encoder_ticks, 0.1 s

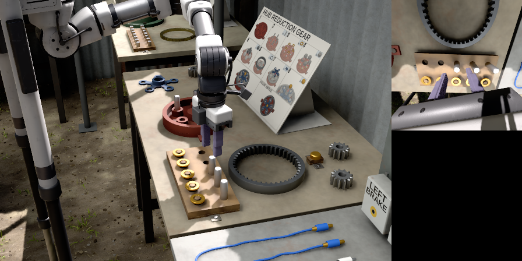R joints 5 103 97 109 80 79 67, 479 -410 104, 0 -1 -100, 0 -100 1, 44. Torso joints 681. Base. Camera -37 -1267 726, 42 76 -50, 87 -49 -1
2109,3219,3149,3293,2960,2946,2809,44,681,0,0,2048

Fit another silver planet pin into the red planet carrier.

2113,3216,3158,3293,2967,2944,2807,44,680,0,0,2048
